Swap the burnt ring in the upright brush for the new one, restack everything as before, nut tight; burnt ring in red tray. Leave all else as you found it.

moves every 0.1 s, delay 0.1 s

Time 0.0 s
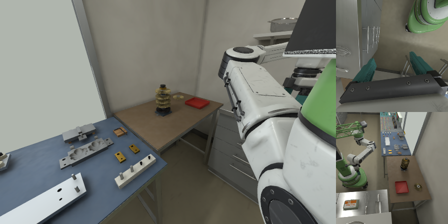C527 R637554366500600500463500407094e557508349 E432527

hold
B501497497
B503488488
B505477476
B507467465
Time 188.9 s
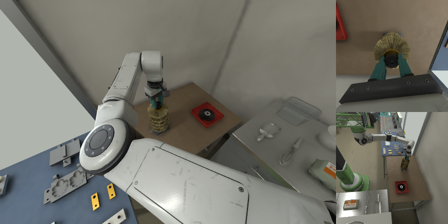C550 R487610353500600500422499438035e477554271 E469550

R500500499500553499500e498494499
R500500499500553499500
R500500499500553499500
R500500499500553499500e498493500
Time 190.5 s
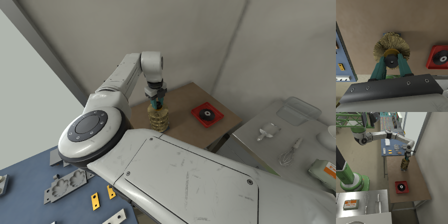C550 R487610352500600500579500562035e474545271 E469550

R499500500500520500500
R499500500500505500500
hold
hold
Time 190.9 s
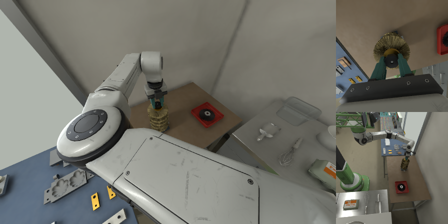C550 R487610352500600500593500538035e474545271 E469550

R499500500500500500512
hold
hold
hold
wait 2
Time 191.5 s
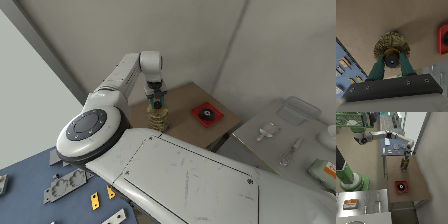C550 R487610352500600500593500537047e474545271 E469550

R501499500500488500500
R500499500500467500500e500499501
R500500500499452500500
R500500500499447500500
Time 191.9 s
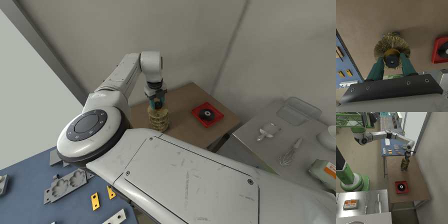C550 R487610352500600500577500564047e474545271 E469550

R501500500500447500500e501505501
R500499500500447501500
R500499500500447501500e500501499
R501500500500446500500
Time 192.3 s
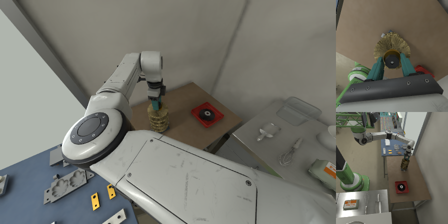C550 R487610353500600500509500600047e475547271 E469550

R500500500500446500500
R500500499500447500500e501505500
R500499500500447500500
R500499500500447500500
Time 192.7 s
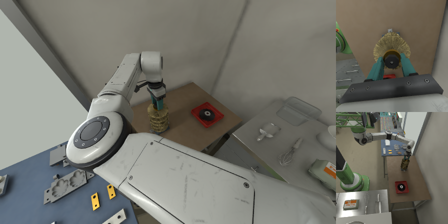C550 R487610352500600500436500577047e475549271 E469550

R500500500500447500500e501504500
R501500500500447500500
R500499499500446500500
R500500499499446500500e501505500
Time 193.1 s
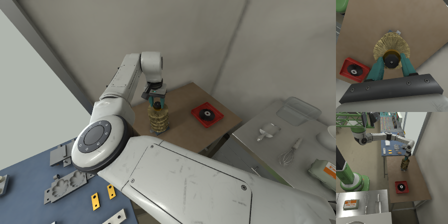C550 R487611353500600500400500509047e476551271 E469550

R500500500500447500500
R501500500500447500500
R501499500500447500500e502506500
R500499500500447500500
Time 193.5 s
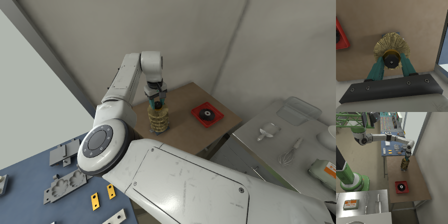C550 R487610352500600500423500436047e476554270 E469550

R500500500500447500500
R500500500500447500500e502506500
R500499500500447500500
R500500500500446500500
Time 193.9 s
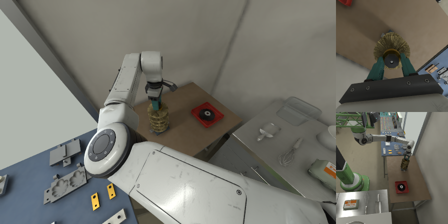C550 R487610353500600500491500400047e477557271 E469550

R501500500500446500500e503508501
R501499500500447500500
R500499499500447500500
R500500500500447500500e504508501
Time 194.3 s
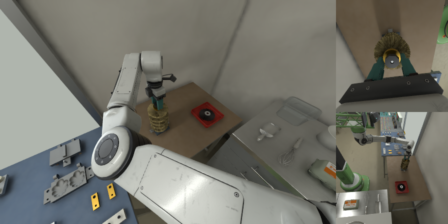C550 R487610352500600500564500423047e478560271 E469550

R500500500500459500500
R500500500500479500500
hold
hold
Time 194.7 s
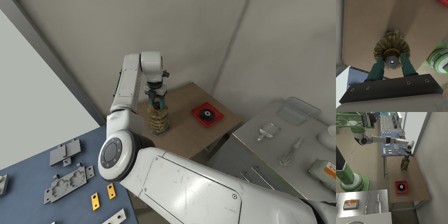C550 R487610353500600500592500462047e480563271 E469550

R500500499500501500460
R500500499500500500460
R500499500500500500460
hold
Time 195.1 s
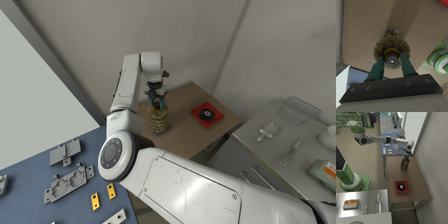C550 R487610352500600500592500462043e480563271 E469550

R501499500500500500462
hold
R500500500500512500500
R500500500500533500500e497493500
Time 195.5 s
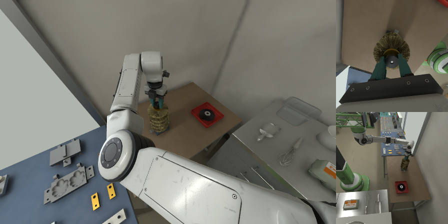C550 R487610352500600500592499460035e480563271 E469550

R500500500500548500500
R500500500500552500500
R500500500500553500500e496490499
R500500500500553500500
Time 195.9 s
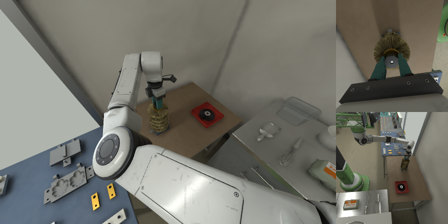C550 R487610352500600500546499411035e479560271 E469550

R500500500500553500500
R500500500500554500500e497492499
R500500500500554500500
R500500500500553500500
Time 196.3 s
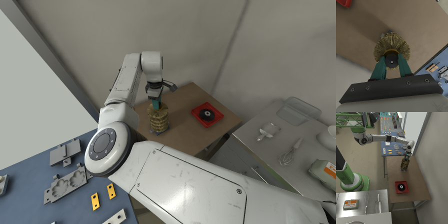C550 R487610353500600500469499405035e477556271 E469550

R500500499500553499500e497492499
R500500499500554499500
R500500499500554499500
R500500499500553499500e498494499
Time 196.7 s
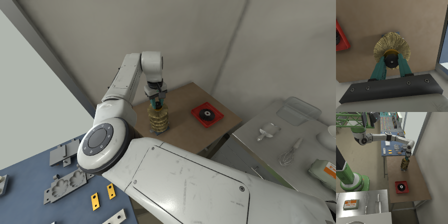C550 R487610353500600500411500455035e476553271 E469550

R500500499500553499500
R500500499500553499500
R500500499500553499500e498493500
R499500499500553499500
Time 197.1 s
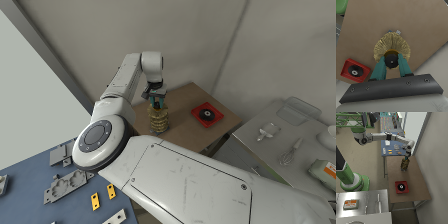C550 R487610353500600500405500530035e476551271 E469550

R499500499500554499500
R499500499500554500500
R499500499500553500500e499494502
R499500499499553500500
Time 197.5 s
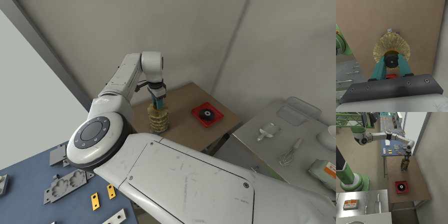C550 R487610353500600500455500589035e475549271 E469550

R499500499499553500500
R499500499499553500500e499494500
R499500499499553500500
R499500500499553500500
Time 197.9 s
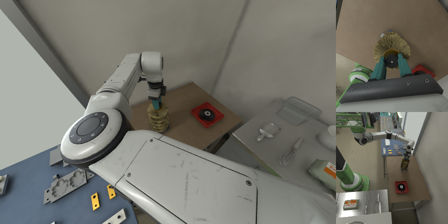C550 R487610353500600500530500595035e475546271 E469550

R499500500500554500500e500496502
R499500500500554500500
R499500500500542500500
R499500500500520500500
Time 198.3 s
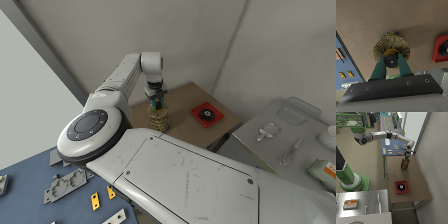C550 R487611352500600500588500547035e474545271 E469550

R499500500500505500500
hold
hold
R499500500500500500512
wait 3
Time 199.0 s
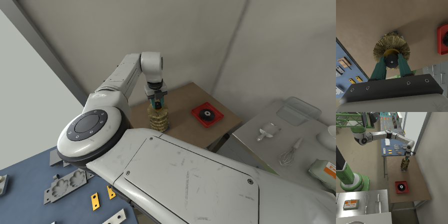C550 R487611352500600500593500537035e474545271 E469550

hold
hold
hold
hold
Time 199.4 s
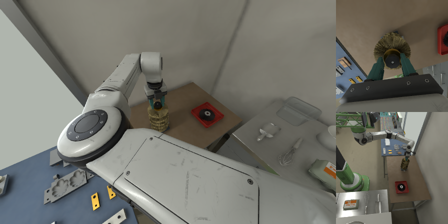C550 R487611352500600500593500538047e474545271 E469550

R500499500500488500500
R500499500500467500500e500499501
R500500500500452500500
R500500500499447500500
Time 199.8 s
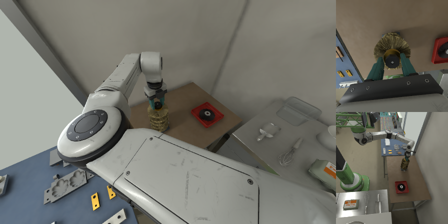C550 R487610352500600500577500564047e474545271 E469550

R501500500499447500500e501503500
R501499500500447501500
R500499500500447501500
R500500500500447500500e500502499
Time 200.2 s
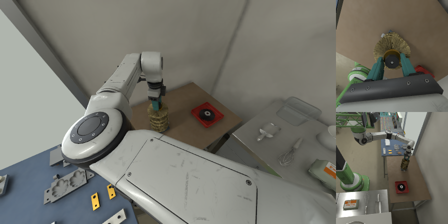C550 R487610353500600500509500600047e475547271 E469550

R500500500500447500500
R500499499500446500500
R501500499500446500500
R500499500500447500500e501504500
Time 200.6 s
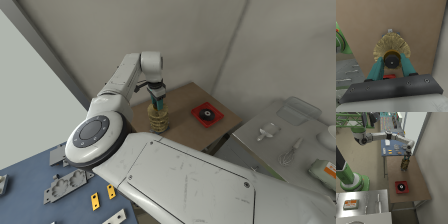C550 R487610352500600500436500577047e475548271 E469550

R500500500500447500500
R500500500500447500500
R501500500500447500500e501504500
R500499500500447500500
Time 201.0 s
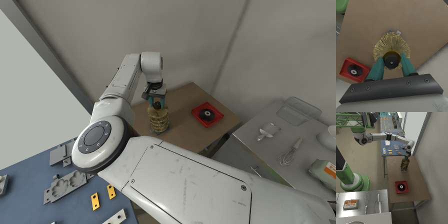C550 R487611352500600500400500509047e476551271 E469550

R500499500500447500500
R500500500500446500500e502507500
R501500500500446500500
R501499500500447500500e502506500
